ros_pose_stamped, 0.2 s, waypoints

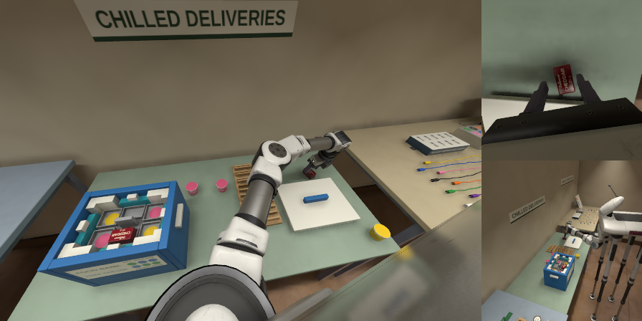R 624 -583 57, 27 2 -96, 3 -100 -1, 56. Base. Camera 246 -32 659, 66 -28 -70, -39 -92 0
pose: {position: {x: 0.6238, y: -0.5831, z: 0.0568}, orientation: {x: -0.990, y: -0.015, z: -0.137, w: 0.009}}
gripper: {position: 0.0555}
base: {forward: 0.0000, left: 0.0000, turn_left: 0.000}

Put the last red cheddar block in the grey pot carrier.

pose: {position: {x: 0.6244, y: -0.5844, z: 0.0518}, orientation: {x: -0.990, y: -0.015, z: -0.137, w: 0.009}}
